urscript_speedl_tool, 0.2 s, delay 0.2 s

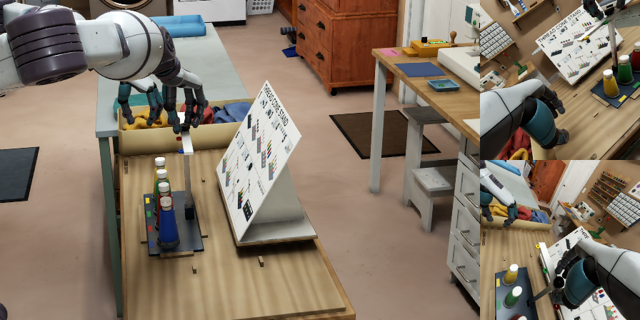R -152 680 1742, 0 100 -1, 60 0 80, 33, tips 21 31 153, 34 85 154, 9 85 154. L -307 785 2053, 1 100 -1, -100 1 6, 36, tips 22 -30 154, 34 -86 155, 9 -86 155. Base. Camera 971, -1 41 91, 100 2 0

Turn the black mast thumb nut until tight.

speedl(in_tool([0.000, 0.001, -0.002, 0.00, 0.02, -1.20]), a=5) # right
rq_move(183) # right
set_thumb([0.000, 0.000, 0.000]) # right
set_index([0.000, 0.000, 0.000]) # right
set_middle([0.000, 0.000, 0.000]) # right
speedl(in_tool([0.000, 0.000, 0.000, 0.00, 0.00, 0.00]), a=5) # left
rq_move(177) # left
set_thumb([0.000, 0.000, 0.000]) # left
set_index([0.000, 0.000, 0.000]) # left
set_middle([0.000, 0.000, 0.000]) # left
set_base([0.000, 0.000, 0.00])
